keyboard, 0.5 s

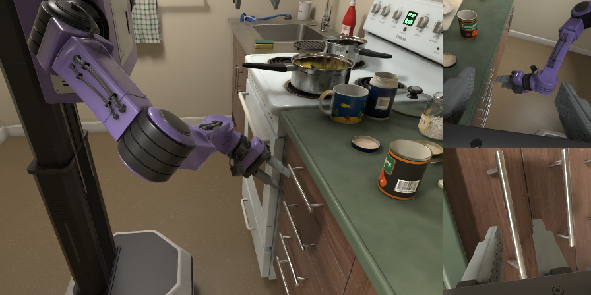R 152 515 682, 79 61 -10, -61 79 -6, 37. L 96 120 942, 12 46 -88, -99 -3 -15, 94. Camera 1343, 0 52 85, 100 0 0

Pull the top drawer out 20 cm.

R> d43 f25 w5 x2
